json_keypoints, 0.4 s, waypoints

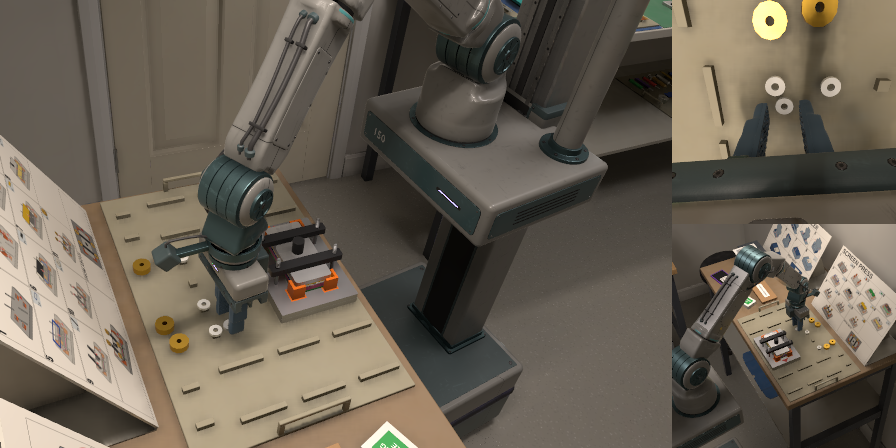R 592 165 31, 0 0 -100, -1 -100 0, 28. Base. Camera 878 689 746, -49 -57 -66, -83 54 14
{"arm": {"points": [591.9, 164.7, 150.7, 592.3, 189.1, 30.7, 591.7, 140.8, 30.6]}, "base": [0.0, 0.0, 0.000]}

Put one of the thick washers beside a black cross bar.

{"arm": {"points": [590.9, 164.7, 136.4, 591.4, 189.2, 16.5, 590.9, 140.8, 16.3]}, "base": [-0.1, 0.0, 0.000]}
